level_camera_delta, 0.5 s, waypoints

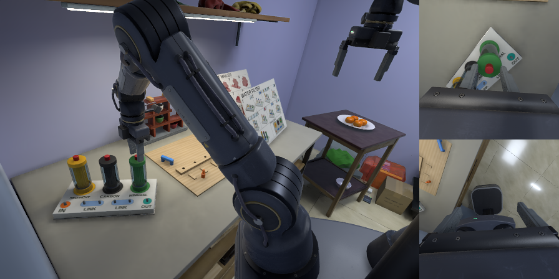R 444 117 642, 0 100 0, 99 0 -12, 110. L -211 429 603, -1 100 0, 69 1 -73, 43. Base. Camera 603, 4 50 86, 100 -8 0

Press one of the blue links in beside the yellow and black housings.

R499501500500500500500 L500501499500500500542 B500500500
